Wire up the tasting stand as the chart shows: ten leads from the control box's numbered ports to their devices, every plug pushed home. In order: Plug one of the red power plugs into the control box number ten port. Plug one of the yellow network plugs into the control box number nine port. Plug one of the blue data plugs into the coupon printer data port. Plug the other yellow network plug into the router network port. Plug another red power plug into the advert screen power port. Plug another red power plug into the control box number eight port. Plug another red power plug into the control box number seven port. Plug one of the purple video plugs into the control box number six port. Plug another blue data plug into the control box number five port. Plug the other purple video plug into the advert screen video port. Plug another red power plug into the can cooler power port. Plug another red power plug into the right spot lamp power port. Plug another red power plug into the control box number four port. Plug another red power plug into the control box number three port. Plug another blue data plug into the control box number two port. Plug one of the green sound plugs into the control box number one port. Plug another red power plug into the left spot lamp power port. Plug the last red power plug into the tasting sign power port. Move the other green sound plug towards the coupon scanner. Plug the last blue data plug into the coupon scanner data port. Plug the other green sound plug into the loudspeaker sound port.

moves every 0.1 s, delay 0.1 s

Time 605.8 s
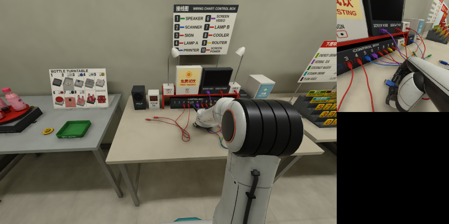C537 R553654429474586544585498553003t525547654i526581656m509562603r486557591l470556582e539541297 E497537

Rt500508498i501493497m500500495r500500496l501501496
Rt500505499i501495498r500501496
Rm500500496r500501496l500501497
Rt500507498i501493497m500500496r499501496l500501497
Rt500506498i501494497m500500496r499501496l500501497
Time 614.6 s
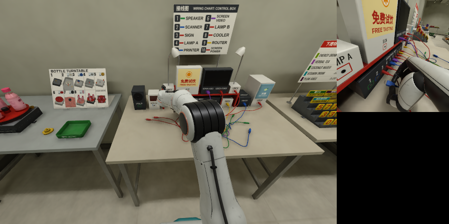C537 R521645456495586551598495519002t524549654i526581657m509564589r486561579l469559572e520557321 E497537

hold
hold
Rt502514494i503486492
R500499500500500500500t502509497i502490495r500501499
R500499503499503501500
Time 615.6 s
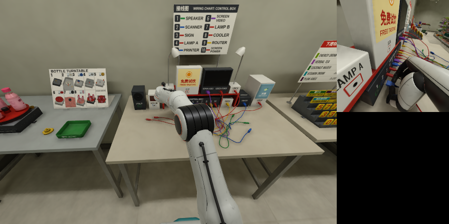C537 R521644462498586551600497508003t524549654i526581657m509564589r486562579l469559572e518565328 E497537

R501500504
R501499504
R501500505t503518492i503482489
R500501505t504520491i503480488
R500501505
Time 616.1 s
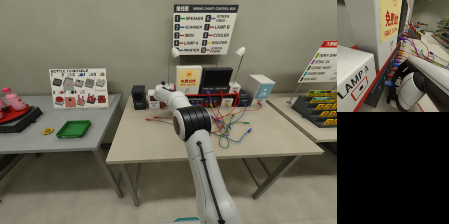C537 R521644464500587550600497506002t522549654i527581657m509564589r485561579l469559572e517567330 E497537

Rt505519492
hold
hold
R500500497
R501499491500500500500
R501499491
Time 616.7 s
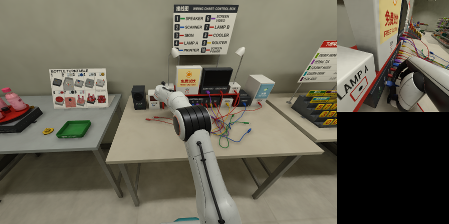C537 R521644464500586551600497506002t523550654i528581657m509564589r485561579l469559572e517567330 E497537

Rt503515494i501484491
R501498498t503513495i501486492r500500499
Rt502509497i500490495m500500499
Rt503509497
hold
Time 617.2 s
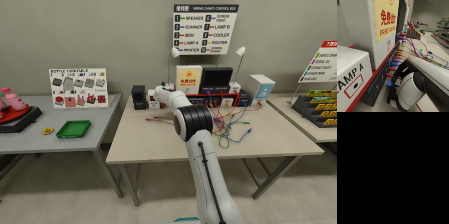C537 R521644462500586551600497505002t523549654i527581658m509564588r485561579l469559572e517565328 E497537

Rm500500501
R501499499
hold
hold
R501499500
R500500501499501501500
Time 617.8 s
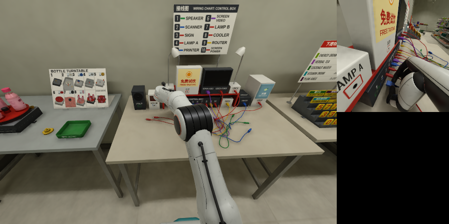C537 R521644462500586550600497506003t524549655i526581658m509564589r485561579l469559572e517565328 E497537

R500500503
R501499504
R501499503r500500501
R501499503501500500500
R500499504
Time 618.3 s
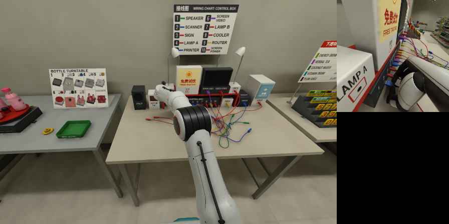C537 R521644463500587550600498504003t524549655i526581658m509564589r485561579l469559572e517567330 E497537

R500500504t502512495i502488493
R501500503t503514494i503486492
Rt503515493i503484491
Rt503517492i503482490r500500499
Rt504519492i504481489
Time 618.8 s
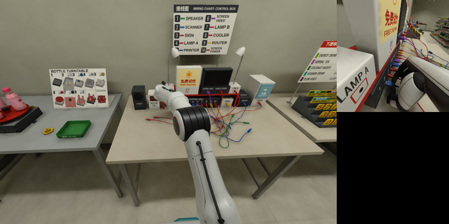C537 R521644464500586550600497504002t523549654i526581657m509564589r485561580l469559572e517568331 E497537

R500500501t504520491i504480488
R501499495
R501499489499500500500
R501499490t503517492i501481489
R501498495t503515493i500483490
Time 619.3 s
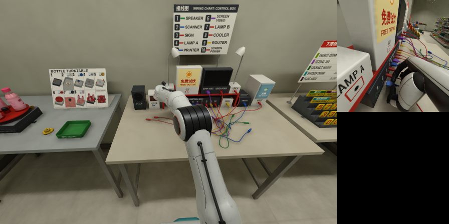C537 R522644461501587550600497504002t523550654i529581658m509564589r486561579l469559572e517566329 E497537

Rt503514494i497485492m500500499
Rt504512495i495488493r500501499
Rt504513495i502486492
Rt503509496i501489494
R500499500501501500500
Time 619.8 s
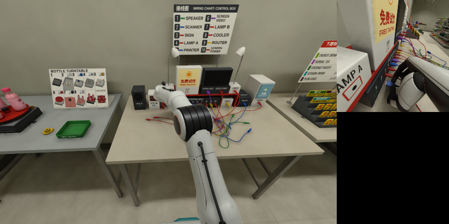C537 R522644461501587550600497504002t522549654i526581658m509564588r486562579l469559572e517565328 E497537

R499499502501504500500m500500501
R497499504501506500500
R498499504500505500500t503511496i502488494
R499499503t503513495i503487493r499500500
R500499503t503515494i503485492
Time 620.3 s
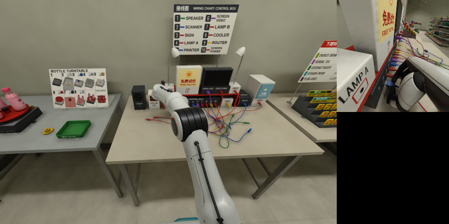C537 R521644463504586550600497497003t523549654i526581658m509564589r486562579l469559572e516569331 E497537

R501499503t503510496i502489494m500500499
R501499504
R501499504
R500499503501499500500t503512496i502488494m500500501
Rt504514495i503486493
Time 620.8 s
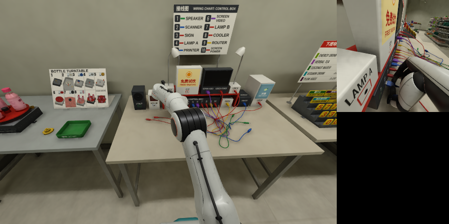C537 R521644464504586550600497497002t522549654i526581657m509564588r485561579l469559572e515572333 E497537

Rt504516494i503484491
Rt505517493i504482490
R501499501t505520491i504480488
R501499495500500500500
R500498490
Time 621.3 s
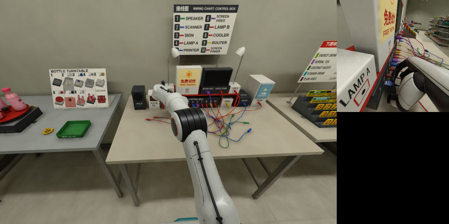C537 R521644464504586551600497497001t522550654i530581658m509564589r485561579l469559572e515571332 E497537

R500499490
Rt504515494i500483491m500500499
Rt504512495i500486492
Rt503509497i501489494
hold
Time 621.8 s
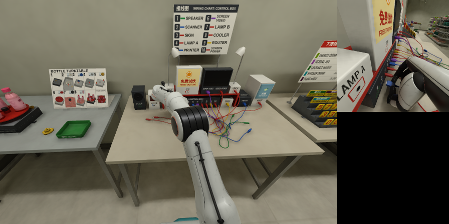C537 R521644461504586551600497497002t523549654i525581658m509564588r485561579l469559572e516568330 E497537

R501499499499500501500
R502499501496500501500
R502499503493500501500
R501500503492500501500
R501499502493499501500t503511496i502488494m500500501
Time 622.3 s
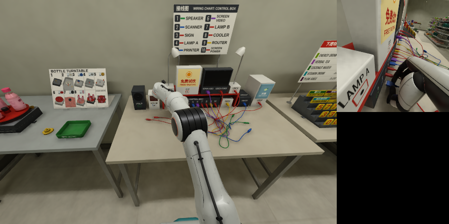C537 R521644462503590544600498497002t523549654i526581658m509564588r485561579l469559572e516571332 E497537

R501499501t503513495i502486493
Rt503510496i502489494
R501499499500500500500
R501499499
hold
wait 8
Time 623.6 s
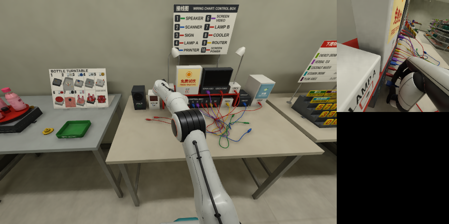C537 R521645462503592540600498497003t523549654i526581658m509564589r485561579l469559572e516575335 E497537

hold
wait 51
R501499500
R501499501
R501499503
R501500503
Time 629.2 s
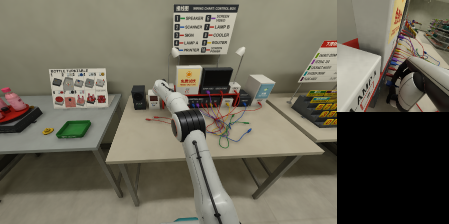C537 R521644462503592540600498497003t523549655i526581658m509564589r485561579l469559572e516575335 E497537

R501500503
R500500504t502511495i502488493
R501500504t503513494i503486492
R501500503t503515493i503484491
R501500499500500500500t503518493i503482490
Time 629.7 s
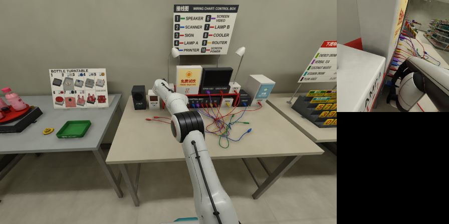C537 R521644464503592540600498497002t523549654i526581658m509564589r485561579l469559572e515578337 E497537

Rt504518492i503481489
hold
hold
R500500500500499501500
hold
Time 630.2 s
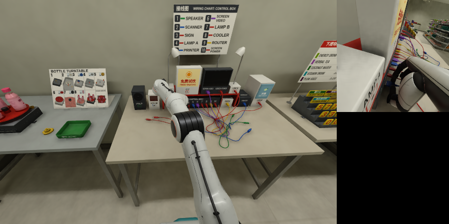C537 R522644464503592540600498496001t523550654i529581658m509564589r485561579l469559572e515577337 E497537

Rt504519491i501479487
R499500501500502499500
R498500500500505498500
R498501501
R499500502
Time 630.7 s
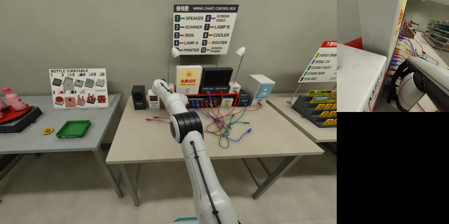C537 R521645464506592539600497493002t522550654i526581658m509564589r485561579l469559572e514580338 E497537

R500499503
R500499504
hold
R501499499500500500500
R500500499
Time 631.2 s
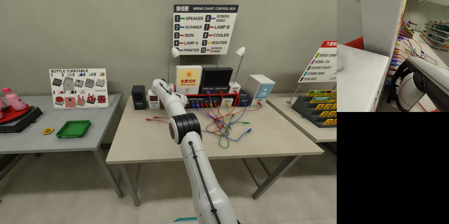C537 R521644465507592539600496492001t522550654i526581658m509564589r485561579l469559572e514582339 E497537

hold
hold
hold
hold
R500499495502496501500
R500498489505493503500
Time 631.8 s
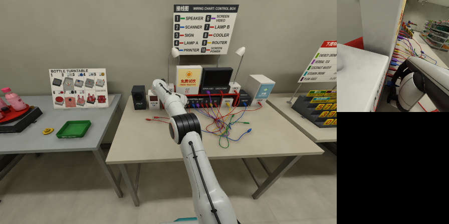C537 R521645464507592540600496492002t522550654i526581658m509564589r485561579l469559572e514582339 E497537

R499496484506493503500
R499494483506493501500
R498494482507492500500
R498494483506492501500
R499496489504495501500
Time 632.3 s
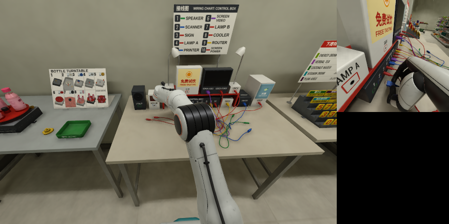C537 R520643457498586551600499507002t522550654i526581658m509564589r485561579l469559572e517562325 E497537

R501498496501499500500
hold
Rt504515494i503483491m500500499
R499499499t503511496i502487493m500500498r500501498l500501499
R493501498500498500500t503509497i501489494m500500499r500501499
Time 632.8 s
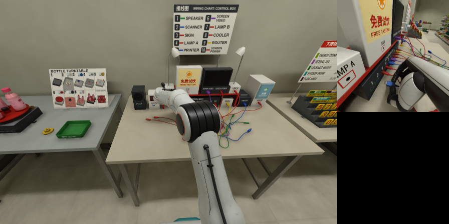C537 R519642455496585552600499509002t523550654i527581658m509564589r485561579l469559572e519558322 E497537

R486504497500495500500l501500500
R483505497500494500500r500500501
R483504497500494500500
R483504496500494500500
R483506496500494501500
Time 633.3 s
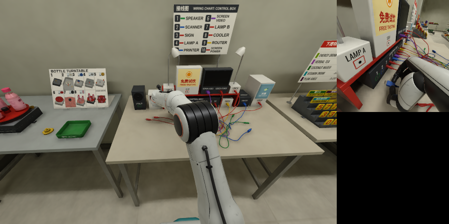C537 R511645454492585551598498519003t523549654i525581658m509564588r485562579l469560571e517558320 E497537

R487510499500495501500
R491515500500496500500t502511496i502488494m500500501
R495514500500497500500t502510496i502489494
R498510499
Rt503511496i503488494
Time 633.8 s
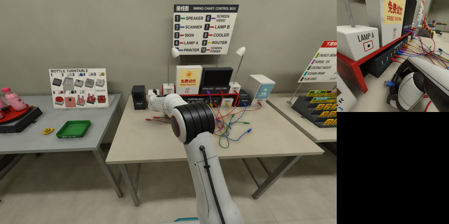C537 R505652454488586550597498526002t523549654i525581658m509564589r485562579l469560572e515559321 E497537

Rt502510496i502489494
hold
hold
Rl500500501
Rt502505498i501494496m500499504r500499502l501498503
Rt502498500i500504498m500497510r500497508l501498504
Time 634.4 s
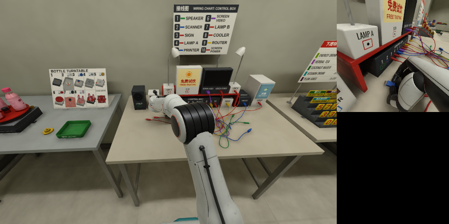C537 R505652454488585550597499526002t523549654i525581658m509564589r485562579l468560572e515559321 E497537

Rt502492501i499510498m500499509r501495510l501497510
Rt501492501i499511499m500500506r500497510l501498506
Rt500494500m500500503r500499507
Ri500503500m500500504r500500504l501500502
Rm500500508r500500504
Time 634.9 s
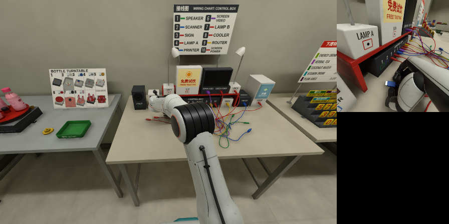C537 R505652454488585550597499526014t524542655i525592656m509562599r486557591l469556581e515559321 E497537

Ri500499500m499500508l500500503
Rm499500506
Rt500501500m500500501r500501500l500499502
Rm500500498r500500499
hold
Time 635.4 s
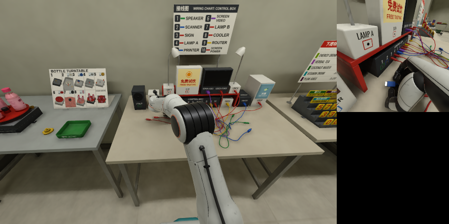C537 R505652454488586550597499526016t524540655i525593656m508562608r486557595l469556584e515559321 E497537

hold
Rm500500499r500500499
hold
R501499500500497500500
R503498500498491499500
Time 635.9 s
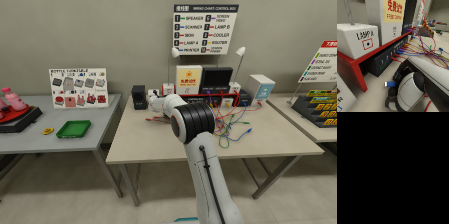C537 R505652454488586550597499526015t524541655i525592656m509562606r486557594l469555585e515559321 E497537

R505496499496487499500
R505495499496485499500
R504495499497485499500
R504496500497486498500
R503496500497489499500
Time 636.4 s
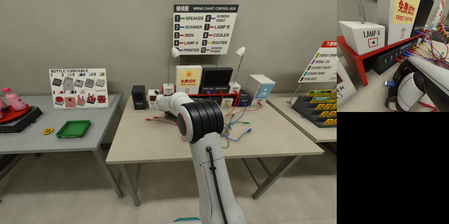C537 R506652454480589541588498547015t524541655i525592656m509562605r486557594l469555585e520555318 E497537

hold
R502498499500499500500
hold
hold
hold
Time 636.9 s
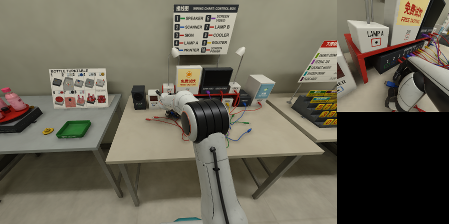C537 R506651453477590536583498556015t524541655i525592656m509562605r486557594l469555585e522554318 E497537

hold
R501499499
R502500499501499501500
R503501499
R504501499
R504501499500499500500
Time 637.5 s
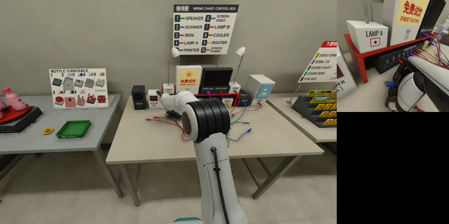C537 R507652453476590537582499557015t524541655i525592656m509562605r486557594l469555585e522554317 E497537

R504501498
R503501498501500501500
R502502499501500501500
R501503500
R501504499
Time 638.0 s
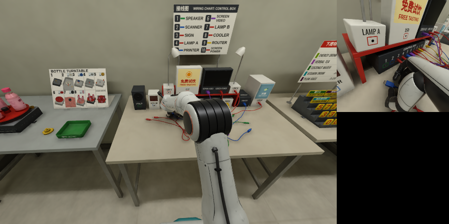C537 R508653453475589537582499557015t524541655i525592656m509562605r486557594l469555585e523553317 E497537

R501502499
hold
hold
R501499499i499500501
Rt499499501
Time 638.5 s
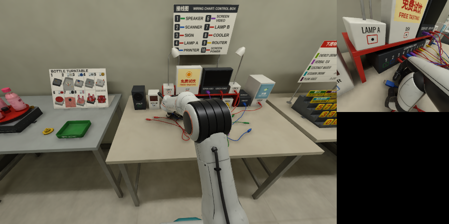C537 R508654453475589537582499558014t525541654i525592656m509562605r486557594l469555585e523554318 E497537

Rr499500501
Rt500499500i500501500
hold
hold
R501500498t500505500i500495500r501500500
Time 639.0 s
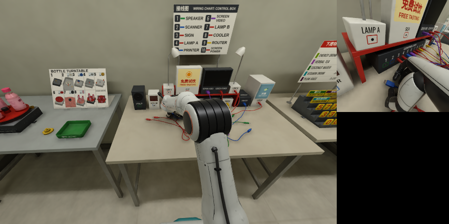C537 R508653453475589537582499557015t524541655i525592656m509562605r485557594l469555585e523554317 E497537

R502500497
hold
Rt500502500i501495500
hold
Rt500502500i501495500
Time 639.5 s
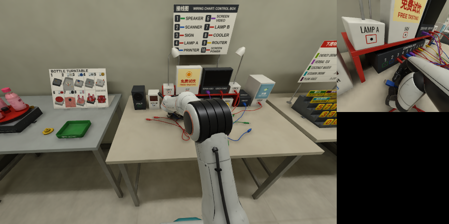C537 R508654453475589537582499558007t525546654i525586657m509561605r486557594l469555585e523553317 E497537

Rt499503500i500495500
Ri500495500
Rt500500499i500498499r500500499
Rt500505498i501494497m500500497r500501497l501501497
Rt501510496i502490495m500500495r500500496l501501496
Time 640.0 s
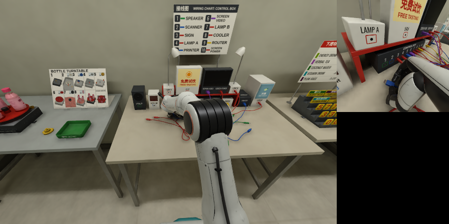C537 R508654453475589537582499558004t525547654i526582657m509562605r486557594l469555585e523553317 E497537

Rt500508498i501492497r500500496
Rt500508497i501492496m500500495r500500496l501501496
Ri501493497m500500496r500500496
R501500499500500499500t501509497i502491496m500500496r500500496l501501497
R501500500497500497500t501508497i502492496m500500496r499501496l500501497
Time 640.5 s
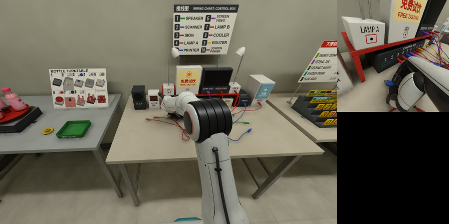C537 R508654453475590537582499557002t524548654i526581657m509562597r486557587l470557579e523553317 E497537

R500500500494500496500t501509497i502491496m500500496r499501496l500501497
Rt501510496i502490495m500500496r500501496l500501497
Rt501511496m500501496r500501496l500501497
Rl500501497
Rm500502498r499502498
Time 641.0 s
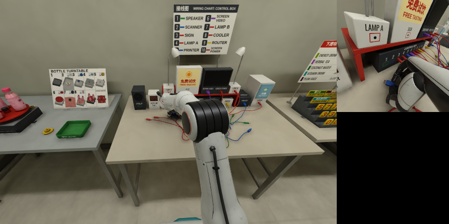C537 R509654453479592532582499557002t525549654i527581657m509562591r486558581l469559574e522555319 E497537

R500499499t501512495i501487493
R500495499500502500500t502517493i502483491r499502499
R500490499500504500500t501516494i502485492m500500499r500502499
R500487499500504500500t501514494i502487493
R500487499500505500500t501510496i502490495m500500498r500501499
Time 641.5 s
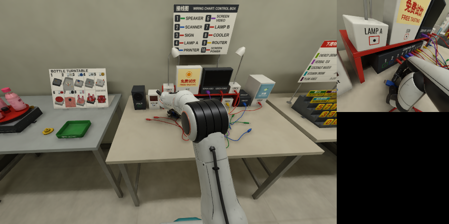C537 R509651452480592533584499554002t524549654i526581657m509564589r486561579l469559572e522555318 E497537

R504487501500509500500t501508497i502491496m500500499
R508488503499513500500t501509496i502490495
R510488505499515500500t501511495i502488494m500500501
R510489505500516499500t501513495i502487493
R511493504500515499500t502515494i503485492
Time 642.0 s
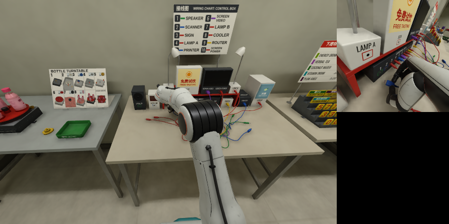C537 R512645454487592536594499535003t524549654i526581657m509564589r486561579l469559572e520557320 E497537

R513498505500514500500t502516493i503483491
R514500506500514500500t503518492i504482490
R513501506500514499500
R511502506500512498500
R509505507500511497500i499482489
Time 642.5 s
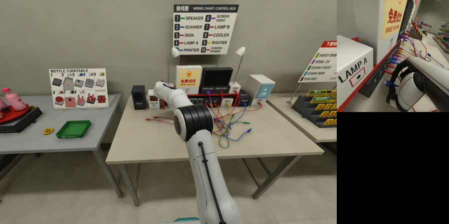C537 R519644457498592538600499509002t524550654i531581657m509564589r486561579l469559572e517565328 E497537

hold
R502501501
R501499499501500500500
R501500499t502516493i501483491
Rt502512495i500487493m500500499
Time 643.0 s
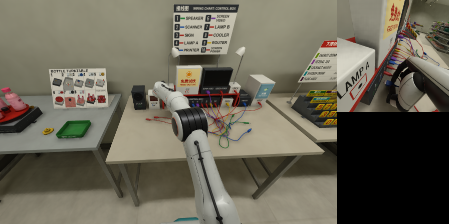C537 R521645459503592539600496501002t524550654i528581657m509564589r486561579l469559572e516571333 E497537

Rt502509496i500489494l500501499
Rt502512495i502488493
Rt502511495i502488494
R501498502500501500500t502514494i503486492l501499501
R501498505t502516493i503484491m500500501
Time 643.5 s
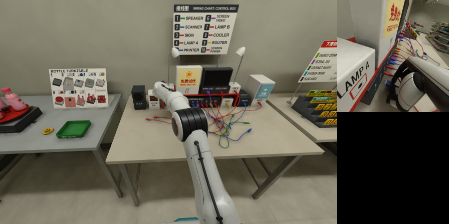C537 R521645459503592539600496501002t524549655i526581657m509564588r486561579l468560571e516571332 E497537

R501498506t502515494i503485492
R501498505t502516493i503484491
R501498503t503515494i503485492
Rt502510496i502489495m500500499l500501500
hold
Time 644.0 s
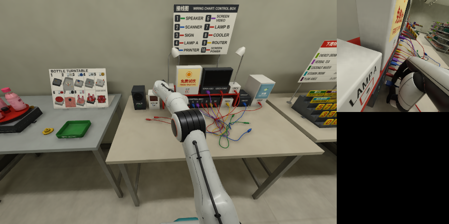C537 R521645462503592538600496500002t524549655i526581658m509564589r486561579l469559572e516574335 E497537

R501499499
Rl501499500
R501499501500501500500
R501499502
R501499502
R501499502
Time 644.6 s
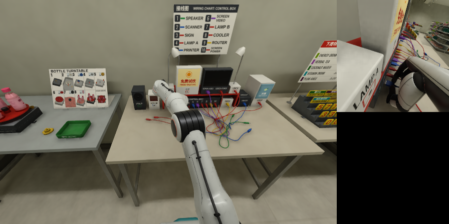C537 R522645463504592539600496499002t524549655i525581658m509564588r486561579l469559572e515576336 E497537

R501499502
R501499503t502511496i502489494m500500501
R501500504t502513495i503487493
R501500504t502515494i503485492
R501499498t503518492i503482490
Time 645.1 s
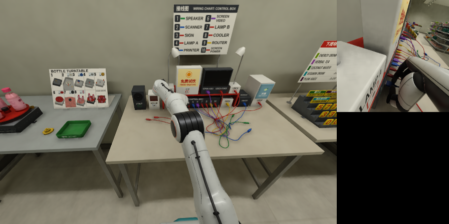C537 R522645464504592538600496499002t523549655i526581658m509564589r486561579l469559572e515577337 E497537

Ri503482490
hold
hold
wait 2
R501501498500502501500t504519491i504481489
R502502497500503501500t504517492i504482490
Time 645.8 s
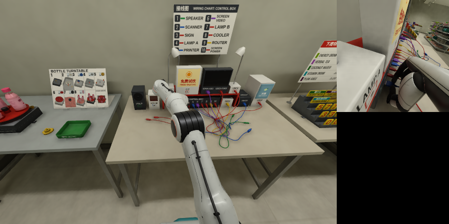C537 R522645463504592539600496499002t523549655i525581658m509564589r486561579l469559572e515576336 E497537

Rt503513494i503486492m500500499
R501500499t502514494
Rt502516493i500485491
Rt502512496i501488494l500501500
Rt502510496i502490494
